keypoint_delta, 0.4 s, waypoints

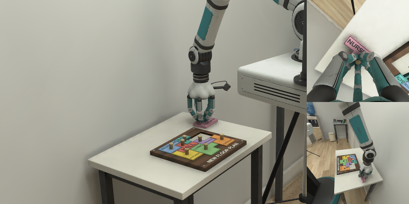R 143 722 1837, 0 100 0, -78 0 -62, 8, tips 0 -12 146, 11 -4 146, 7 10 147, -7 10 146, -11 -4 146. Base. Camera 752, -2 33 94, 100 6 0

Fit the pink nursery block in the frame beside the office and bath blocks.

R500439492495500492504500508t500505498i492503496m494492495r505494496l508503495
